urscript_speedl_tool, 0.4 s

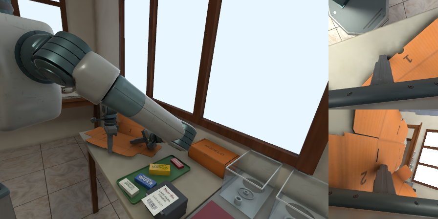R -174 541 930, -82 43 38, -39 -90 18, 0. L -279 531 796, -2 100 -4, -50 2 87, 0. Base. Camera 556, 2 31 95, 100 -7 0

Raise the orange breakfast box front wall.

speedl(in_tool([0.000, 0.000, 0.000, 0.00, 0.00, 0.00]), a=5) # right
rq_move(255) # right
speedl(in_tool([-0.024, 0.017, -0.067, 0.00, 0.00, 0.00]), a=5) # left
rq_move(255) # left
set_base([0.000, 0.000, 0.000])
